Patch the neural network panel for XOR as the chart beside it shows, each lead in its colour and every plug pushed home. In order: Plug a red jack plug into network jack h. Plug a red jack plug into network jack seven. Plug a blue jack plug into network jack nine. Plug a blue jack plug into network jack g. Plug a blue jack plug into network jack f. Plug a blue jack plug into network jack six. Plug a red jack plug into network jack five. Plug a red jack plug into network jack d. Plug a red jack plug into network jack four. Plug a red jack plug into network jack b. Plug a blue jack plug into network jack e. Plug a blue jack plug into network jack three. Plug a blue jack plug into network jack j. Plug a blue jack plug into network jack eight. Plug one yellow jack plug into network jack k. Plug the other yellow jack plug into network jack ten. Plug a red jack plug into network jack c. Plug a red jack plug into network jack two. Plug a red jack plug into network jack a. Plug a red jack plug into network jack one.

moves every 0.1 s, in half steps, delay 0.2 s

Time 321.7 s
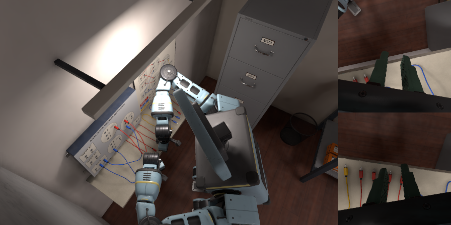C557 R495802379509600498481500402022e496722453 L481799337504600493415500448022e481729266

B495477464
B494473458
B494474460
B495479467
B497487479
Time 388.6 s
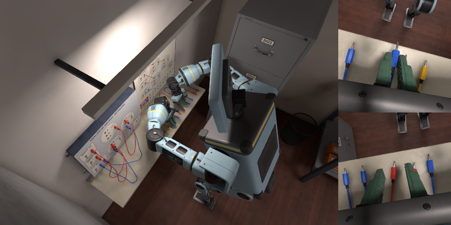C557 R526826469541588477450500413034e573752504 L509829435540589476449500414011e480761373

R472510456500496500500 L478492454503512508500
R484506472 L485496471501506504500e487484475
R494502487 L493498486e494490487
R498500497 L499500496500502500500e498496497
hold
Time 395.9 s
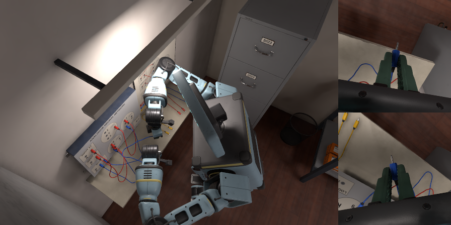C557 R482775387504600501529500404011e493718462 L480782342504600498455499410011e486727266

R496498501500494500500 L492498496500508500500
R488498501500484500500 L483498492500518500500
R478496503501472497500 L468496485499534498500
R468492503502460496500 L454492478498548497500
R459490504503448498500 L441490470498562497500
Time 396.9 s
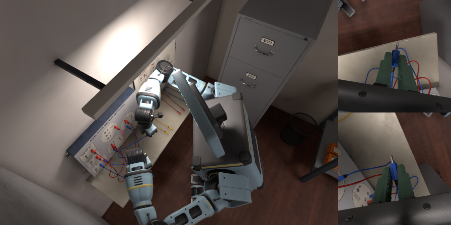C557 R470773388505600505574500432011e490722459 L463780334503600494411500455011e486730264

R481494501501436502500 L474494486497578499500
R486496500502438499500e499500496 L479498490498578501500e501500494
R486496497503440501500 L477502491497576502500
R485496493506444501500 L472508490495576503500
R483494485508448502500e496486473 L463518492495576506500
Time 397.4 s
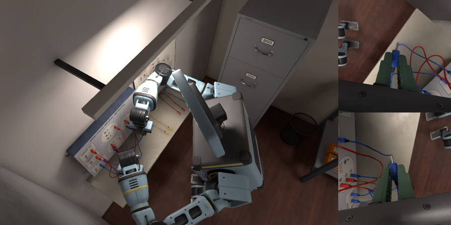C557 R464771388502600509599500485011e488724456 L454778329498600491403500525011e486731264

R479492476511454502500e498470458 L451528492492574510500
R476488468513460505500e498470451 L442536494491572516500
R475488464516462509500e497478446 L438544494492574517500
R474490462517462510500 L435546494495574518500
R475490464514464510500 L435546494499572520500
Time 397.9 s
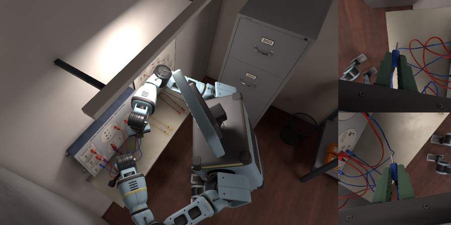C557 R458769383494598516595501531011e488719447 L443784327484598491441498581011e486735263

R472488466512464511500 L432542496500572522500
R470492470513464513500 L431542501502572520500
R461496483512464514500 L429538513506566520500e504526492
R452498497509464513500 L425534525510560518500
R441504514508468512500 L423524543510552515500
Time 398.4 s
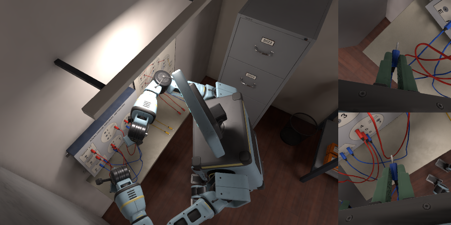C557 R451766374477594525579503562011e487716434 L425796326466594507506494600011e488743259

R438510526507472510500 L425518554512542514500
R445508526504478509500 L435512550511530512500
R457506522503484508500 L449510540508520509500
R473504514502490506500 L468504527506512505500
R486502507501496504500 L484502516505504504500
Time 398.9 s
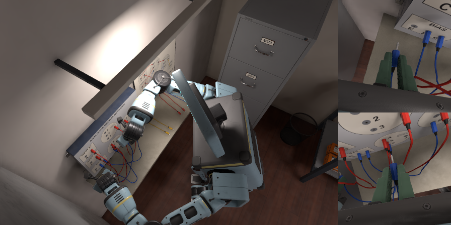C557 R436768377461589522558505581011e487717437 L405803336462587531549490587011e483751267

L493498507
hold
hold
hold
L499502503
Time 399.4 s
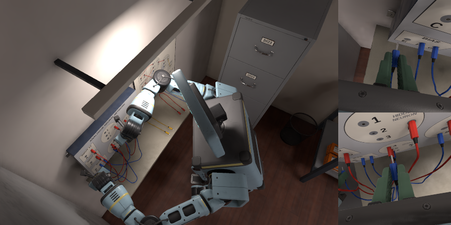C557 R432768379457588521554506584011e487718439 L400803340461585536553489584011e481753271

L502508513
L504518524499502498500
R498500501 L505526533
L505532535
L501532523
L497530509
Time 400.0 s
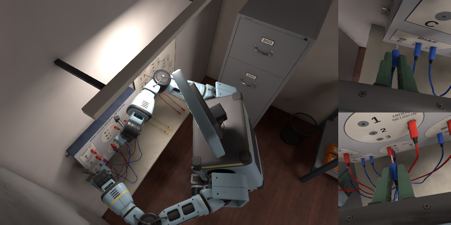C557 R432768379458588521554506584011e487718439 L401807344462585536554488583011e480754274

L493520505
L490508507
L488498508
L490498507
hold
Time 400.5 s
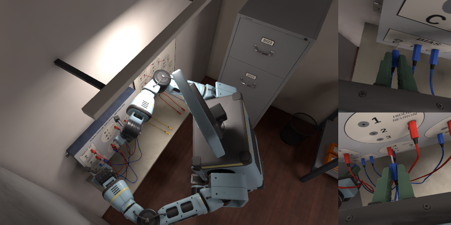C557 R432768379458588521554506584011e487718439 L400813348462585536554488583011e479757278

L497500502
R500500500
hold
L497500502
L492500506
L485500510
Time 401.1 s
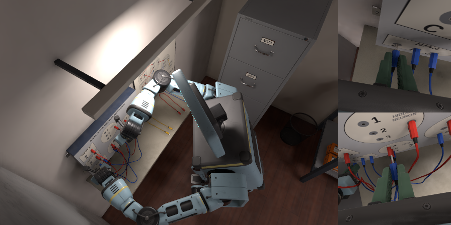C557 R432768379457588521554506584011e487718439 L399813349462585536554488583011e478757279

L480500514
L479500515
L480498514
hold
L495500503
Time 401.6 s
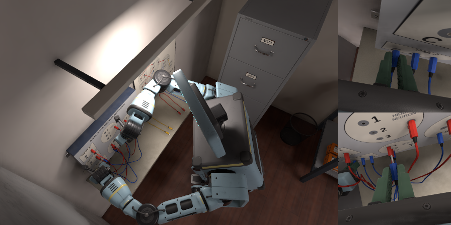C557 R433768379457588521554506584011e487718439 L397813350463586536554488583011e477757283

L502500499
hold
hold
hold
L503500501500500500511
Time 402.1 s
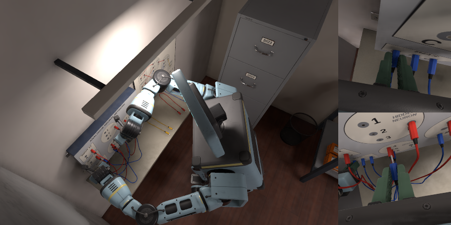C557 R432768379458588521554506584011e487718439 L397813350462585536554488583011e477757282

hold
hold
L500498500
L501494497
L504488495
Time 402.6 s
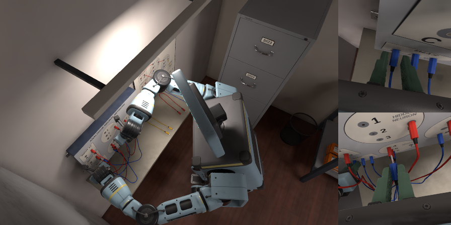C557 R432768379458588521554506584011e487718439 L397813350462585536554488584022e478757282

R497500499 L512478489
R493500497 L521466481
R483500497 L534464472497500502500
R472500495 L544468465495500503500
R467500494 L543478468493500505500
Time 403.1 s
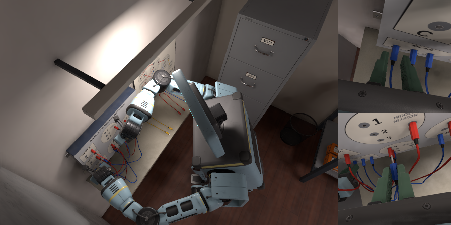C557 R432768379458588521554506584011e487718438 L400808348462585536554488583022e479755278

R471500493 L534488475495500503500
R483500497 L520496486e510488479
L508500494
hold
L500500500
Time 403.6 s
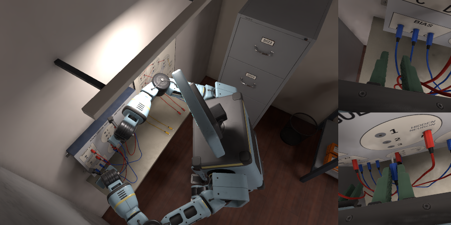C557 R425768378458588521554506584011e486720434 L409803341459585533554494584022e484751266

hold
R499500498
R494506502
R489518505499500498500
R484530509
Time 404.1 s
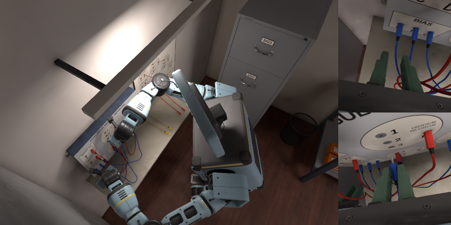C557 R425768378457588521554506584011e486720434 L409803341459585533554494584022e484750266

R482538510499498498500
R486538507
R491530504
R492520503
R492508506
